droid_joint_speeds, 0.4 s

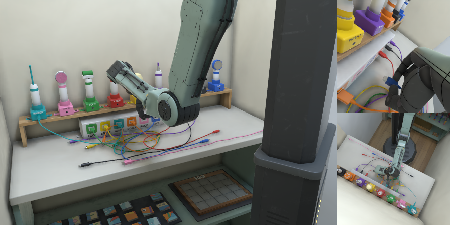R joints 19 14 89 -43 -103 89, 496 -295 79, 2 -10 -100, -46 -88 8, 2, tips 23 41 127, 25 71 131, 8 54 76, -14 52 67. Torso joints 805. Base. Camera -204 632 533, 52 -78 -35, -84 -55 -2

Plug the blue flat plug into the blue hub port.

[0.26, 0.24, -0.61, 0.05, 0.24, 0.21, 1.00, 0.000, 0.000, 0.000, 0.000, 0.000, 0.000, 0.000, 0.000, 0.000, 0.000, 0.000, 0.000, 0.000, 0.000, 0.000, 0.000]
